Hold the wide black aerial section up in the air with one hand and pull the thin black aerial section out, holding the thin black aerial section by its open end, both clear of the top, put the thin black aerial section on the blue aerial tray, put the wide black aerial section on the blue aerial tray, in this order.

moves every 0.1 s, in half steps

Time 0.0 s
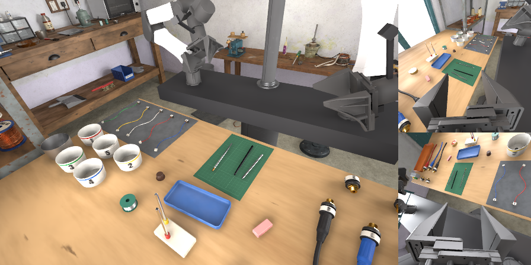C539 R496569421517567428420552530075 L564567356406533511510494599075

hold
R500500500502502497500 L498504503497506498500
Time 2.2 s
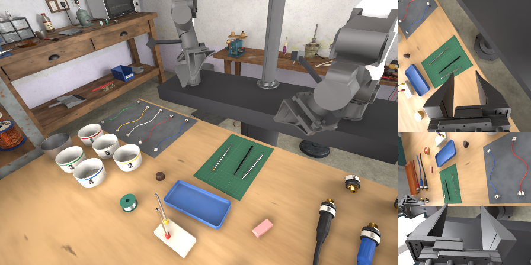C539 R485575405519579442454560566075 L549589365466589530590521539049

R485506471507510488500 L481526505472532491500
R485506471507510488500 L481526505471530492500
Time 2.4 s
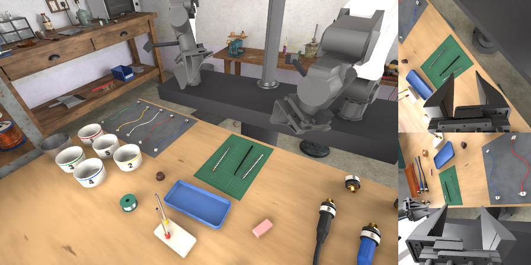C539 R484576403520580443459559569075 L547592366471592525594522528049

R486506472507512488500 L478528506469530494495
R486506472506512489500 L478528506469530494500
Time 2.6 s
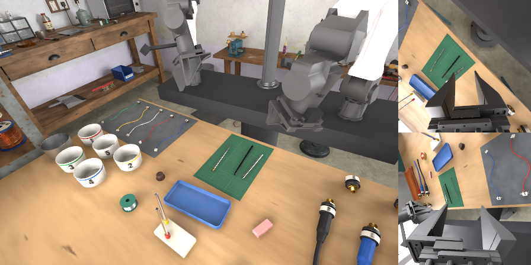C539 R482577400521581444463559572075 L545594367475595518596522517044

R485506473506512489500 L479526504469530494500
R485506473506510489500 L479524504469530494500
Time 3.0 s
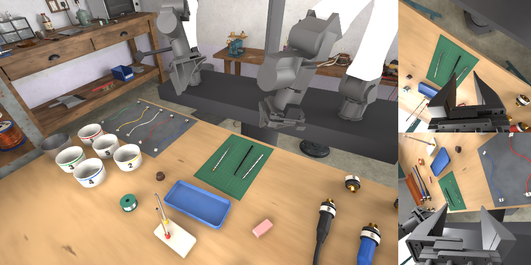C539 R480579396522582447472558577075 L542599368481598504598519494039

R489506479507512488500 L478526506468530496497
R489504479507512488500 L476526504467530497500
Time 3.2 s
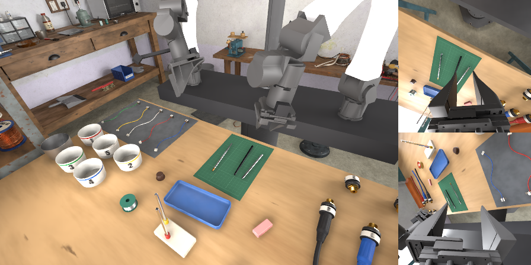C539 R479579394523582448477557579075 L540601369482598496597517483036

R489504479506512489500 L478526506468528498497
R492504481506512489500 L478528506467528500500
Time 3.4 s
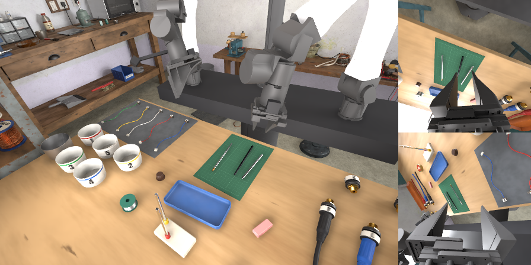C539 R477580392524583449482555581075 L537603369482597487595514473033

R492504484507512488500 L478528506467528500500
R495504486505512486500 L476528504467528500500
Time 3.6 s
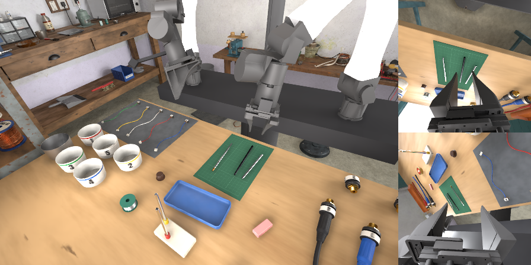C539 R477580391525583450487554583075 L535606370480596479592511463033

R496502489507510488500 L475528506469528501495
R498502493507510488500 L478526506469528501500
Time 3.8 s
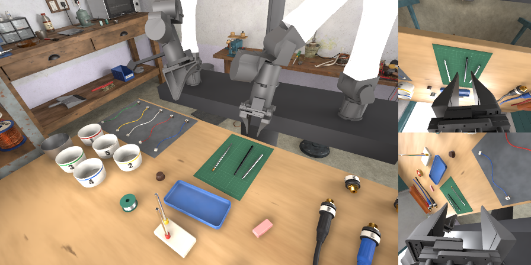C539 R476581390526583451492553584075 L533608371477593472588508454028

R498500496507512488500 L481524505472524501500
R498502499505510491500 L486516505480518500500
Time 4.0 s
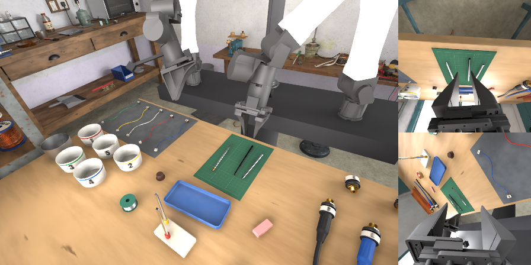C539 R476581389527583451497552586075 L531610371474590466585504447028

L493510502
hold
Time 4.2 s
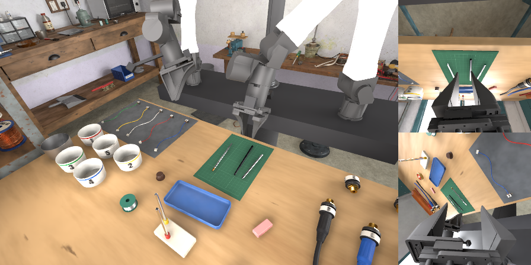C539 R476581390527583451498551586075 L531611372474590464583503445028

L500502497
L500502497497500500497
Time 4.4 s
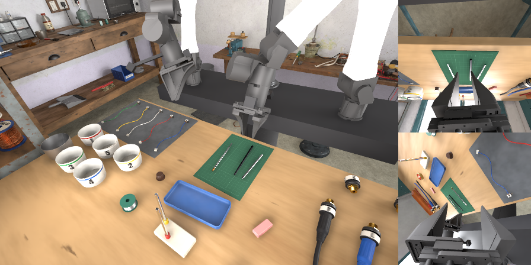C539 R476581390527583451498551586075 L531611372474590464583503445028

L503510492497502498500
L508524483498502493500
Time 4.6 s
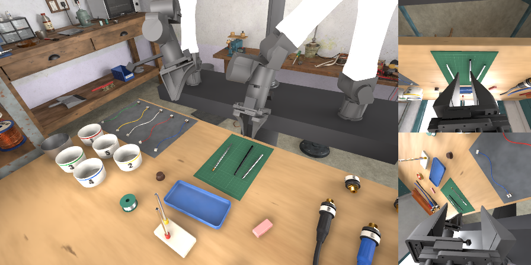C539 R476581390527583451498551586075 L531612371474590464583502445025

L507532481498504493500
L507536481498504493500
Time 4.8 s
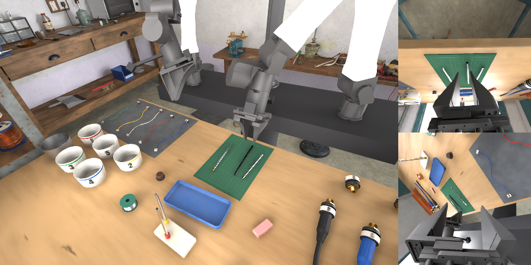C539 R476581390527583451498551586075 L532615369476590463583499444025

L507534485499504494500
L505530491
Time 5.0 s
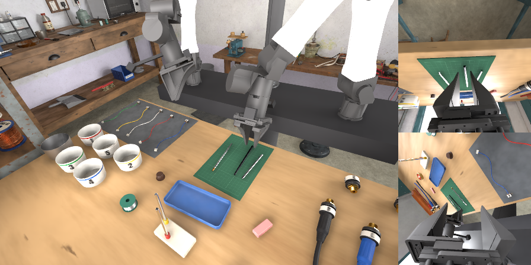C539 R476581390527583451498551586075 L533618368478590463582497443025

L501520496
hold
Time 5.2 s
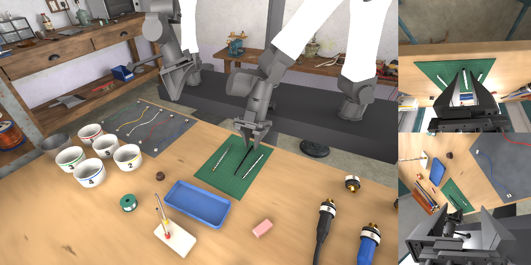C539 R476581390527583451498551586075 L533620367478590463582497443025

L499504502
L500502503500500500475
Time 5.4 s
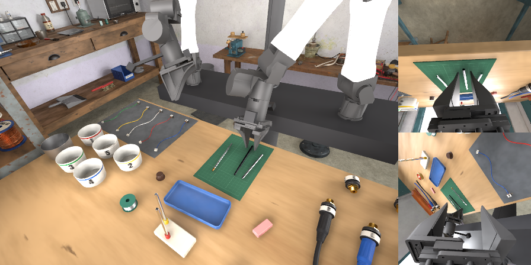C539 R476581390527583451498551586075 L533620367478590463582497443025

hold
L500502500
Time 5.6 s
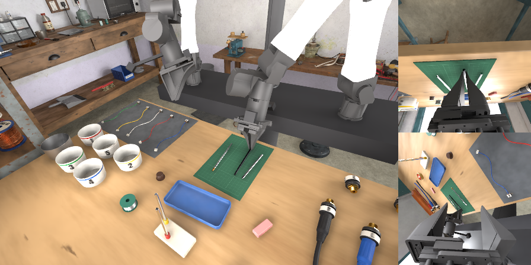C539 R476581390527583451498551586075 L532620368478590463582497443005

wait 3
R505502496501502496500 L498486499500508500500
R509506495502504494494 L497470498500518500500
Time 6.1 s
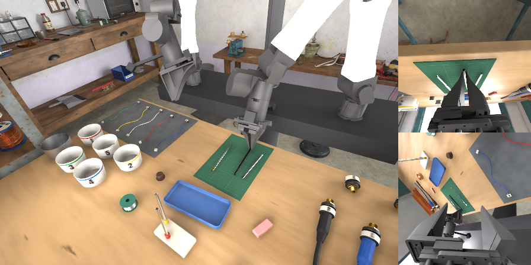C539 R476581389527583451498551586075 L533619367477590463582497442005

R513508490503506492500 L495462496497528500500
R518508486505508491495 L495464494497534500500
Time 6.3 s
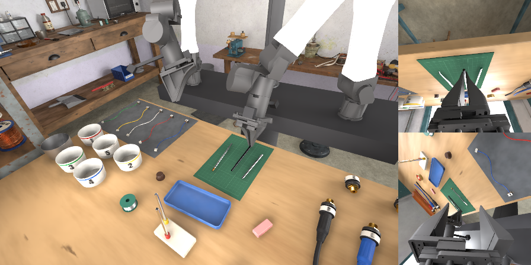C539 R477582389528583452501550587069 L532616367474590465576497436005

R521510483505510491500 L493472492497538500500
R522514482506510489495 L493478492497542500500
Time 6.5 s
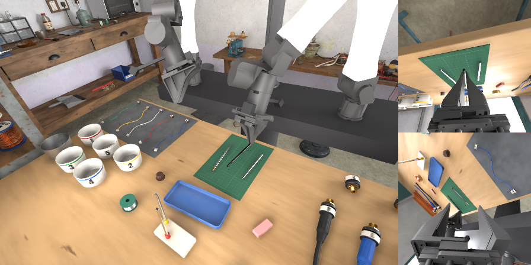C539 R479583388529583453505548587064 L532613366470590467568496427005

R522516482506510489500 L492480494496544502500
R523514480506510489495 L492482491496544502500
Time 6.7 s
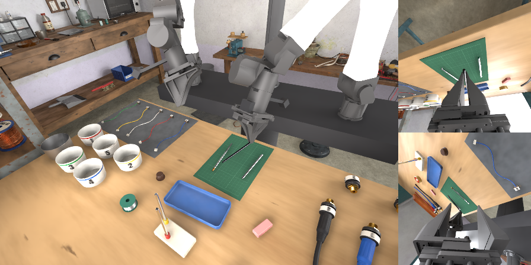C539 R481584386531583453509546588059 L531611366466589471558495418005

R523514480506510489500 L490482490496544502500
R522512479506512489495 L490482490496542502500
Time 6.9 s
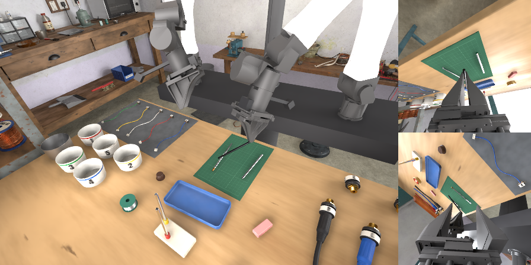C539 R483586384532583454514544589054 L530610365462589475546494411005

R522514479504512488500 L492482491498544503500
R523514480504510488495 L492482491498544503500
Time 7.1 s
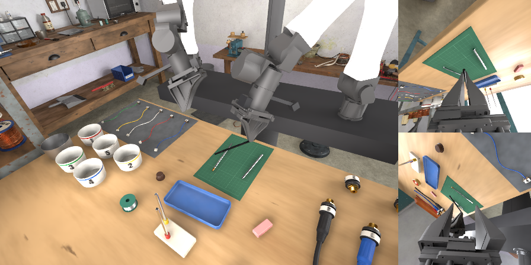C539 R485587383533583454519542589049 L530608364459589479533494406005

R523514480506510489500 L492482491496544502500
R523514480506510489496 L490482490495542504500
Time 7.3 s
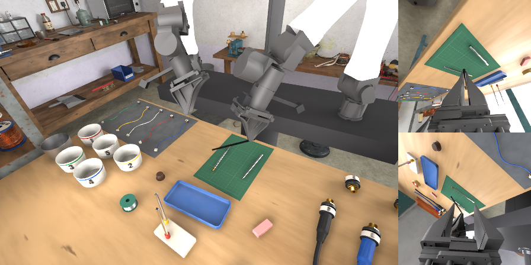C539 R487589381534582455523539589044 L529607363456588485520493402005

R523514480506510489500 L492480491496542502500
R525514481504510488495 L492482491496544502500
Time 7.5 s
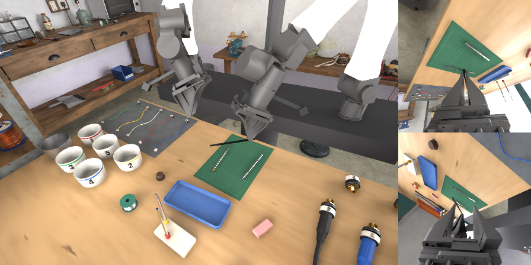C539 R488590380535582455526537589040 L529606363454588488510492401005

R525512481504510488500 L493482492496544502500
R523512480504512488496 L493482492496544502500
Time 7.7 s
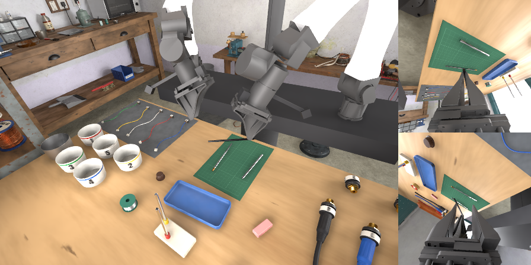C539 R491591378537582456531534589035 L528604362452588495493490401005

R520512480506510489500 L493482492497544500500
R519512482505508491500 L493482492499542502500
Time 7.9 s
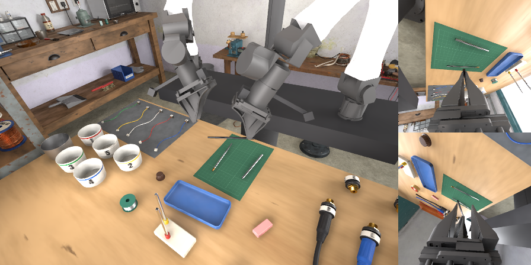C539 R493593376538581456535532588031 L528602361451587500479489403005

R517510485503506492500 L493484492499542502500
R514506488502506494500 L495486494497538500500
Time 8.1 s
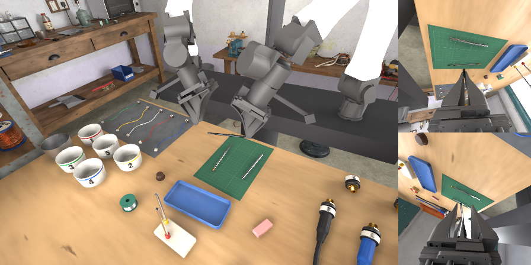C539 R494594375538581456537530588031 L527601360451587505469488405005

R509502492501504496500 L496490495497524500500
R506500495500502497497
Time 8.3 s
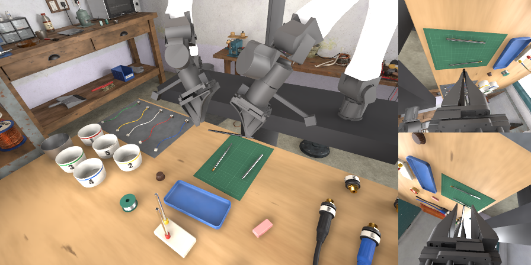C539 R495594374539581456539529587031 L526600359452587510458487410005

L500500500500504500500
hold
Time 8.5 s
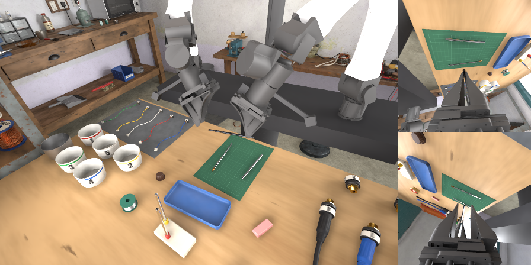C539 R495594374539581456540529587028 L527599359452587510457487411005

hold
hold
R516506492500500497500
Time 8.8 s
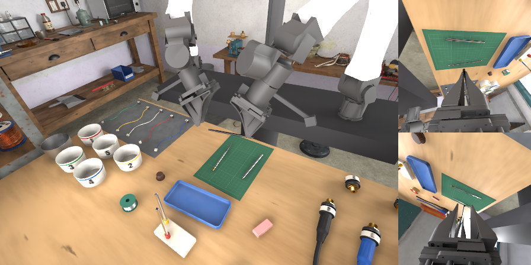C539 R495594374539581456540529587028 L526599359452587510457486411005

R528512486500498497496
R535514481500498497500
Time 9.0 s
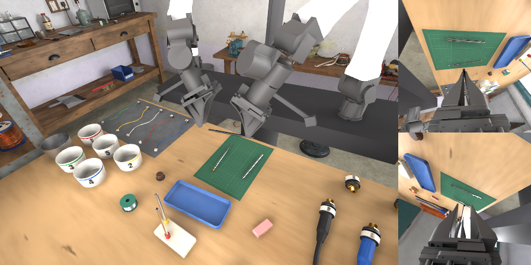C539 R497595373540581456539528588028 L526599359452587510457486411005

R532514482
R528512484
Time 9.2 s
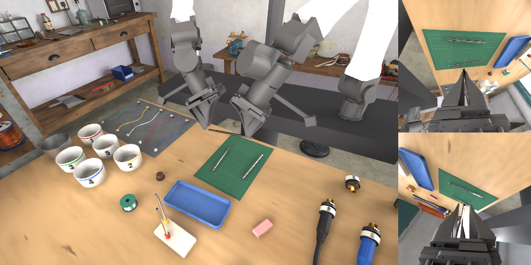C539 R501597372541580456539528588024 L526599359452587510457486411005

R521510486
R513506490
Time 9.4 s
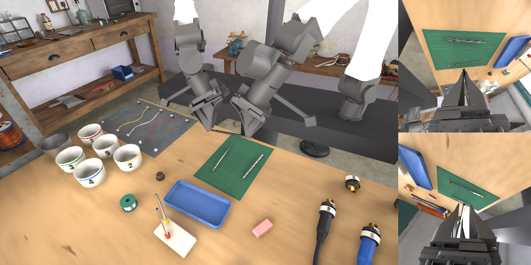C539 R502597371541580456539528588024 L526599359452587510457486411005

hold
R501500496
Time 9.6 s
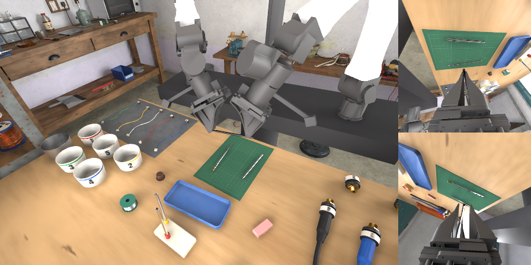C539 R503598370541580457539528588024 L526599359452587510457486411005

R499500494498500499476
hold
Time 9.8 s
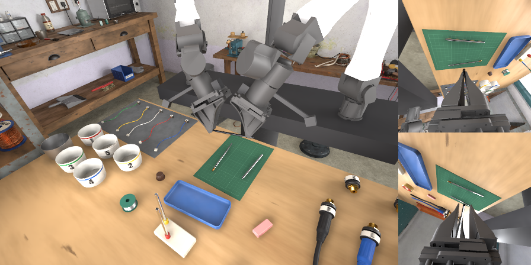C539 R503598370541580456539528588017 L526599359452587510457486411005

hold
R501498498
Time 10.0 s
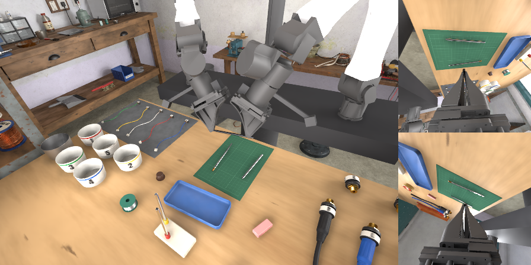C539 R503598370541580456539528588004 L527599359452587510457487411005

R501498498500500500500
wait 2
R496500502499500502500 L504500498500500497500
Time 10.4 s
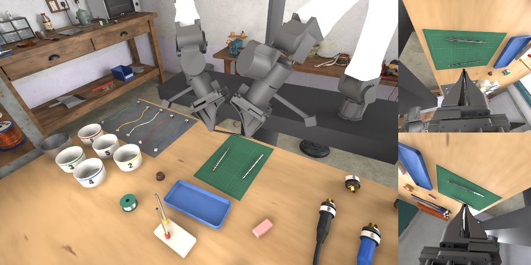C539 R503598370541580456539528588004 L527599359452587510457487411005

R490500503500500503500 L508500496498500493500
R484500508502502507500 L514502495495500486500
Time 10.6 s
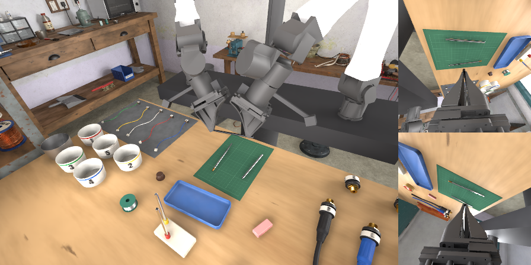C539 R503598370541580455540529587004 L527599359453588510457487411005

R475502513504502511500 L521502493493498482500
R458502521506502512500 L529504489492498481500
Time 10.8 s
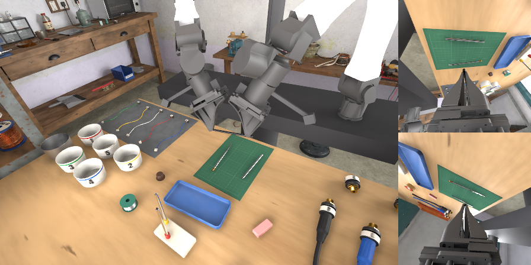C539 R502597370540580455540529587004 L526599359455589509456487411005

R442504529507502513500 L536506490492498481500
R425508538 L544510489
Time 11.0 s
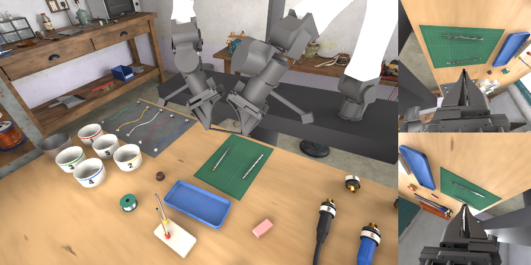C539 R498596370540579454539530587004 L525598359453588509456485411005

R412512545 L553514488
R401516553510504513500 L561518487494496478500
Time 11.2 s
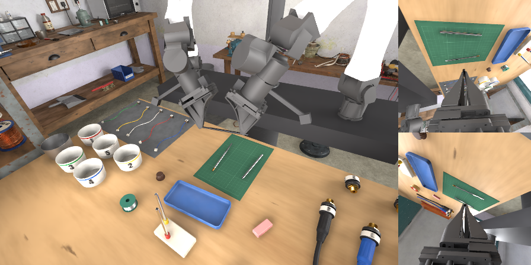C539 R494596372541579454539531587004 L524597359451587509456485411005

R400518557511504511500 L567522486497496478500
R404518555511502509500 L571522487499496482500
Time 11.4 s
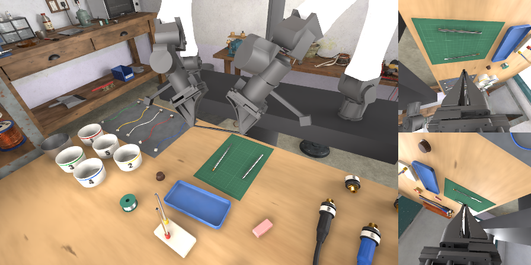C539 R488596374542578454539531587004 L523597359448585511456484412005

R414516552509502507500 L571524487498496483500
R433516544509502507500 L567524489498496483500
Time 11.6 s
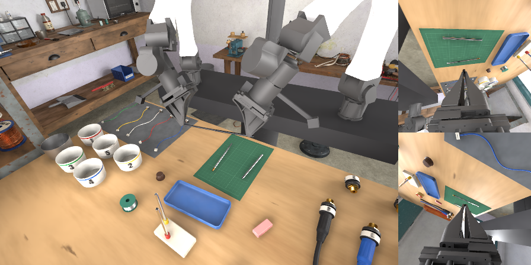C539 R478597379541580455539529587004 L528598357449585511457486411005

R459508527506500502500 L542514495500498490500
L525508497
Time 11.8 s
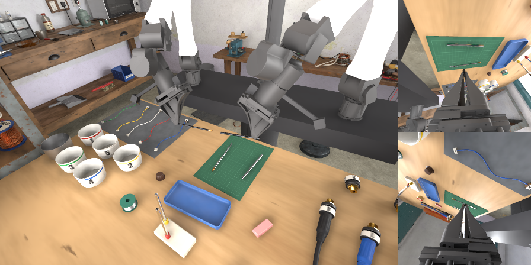C539 R475598381540581456539528588004 L531599357450586511457487411005

hold
hold
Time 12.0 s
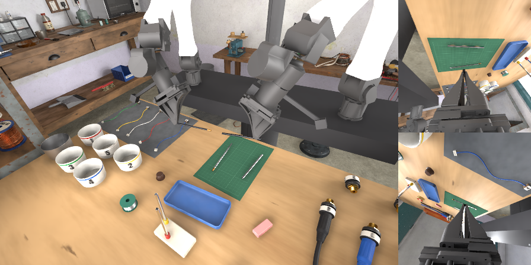C539 R475598381540581456539528588004 L531599357451586511457487411005

hold
R503504480500500500500
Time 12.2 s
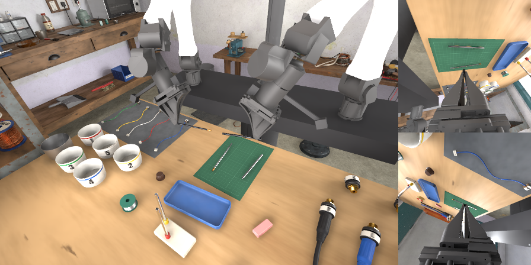C539 R475598381540581456539528588004 L531599357451587511457487411005

R506508454500502500500
R508512421500506500500
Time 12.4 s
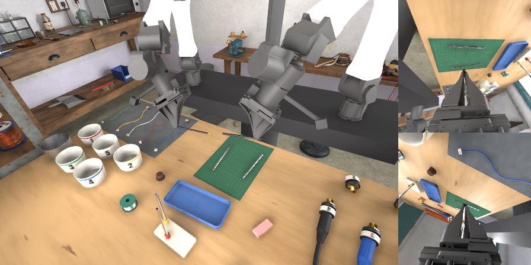C539 R475599376540581456540528587004 L532599357451587511457487411005

R511514397500508500500
R514514387499508502500
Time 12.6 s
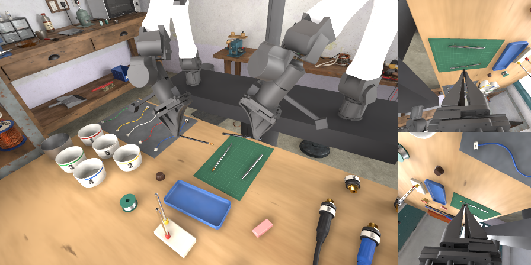C539 R477600366539580455542528586004 L532599357451587511457487411005

R515514385499508502500
R514518387502510501500 L504500498498502499500
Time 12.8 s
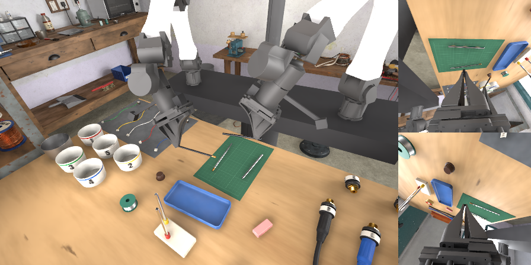C539 R478601355537580454544529585004 L532599357451587511457487411005

R513522389502510501500
R511530397502508501500 L504500498
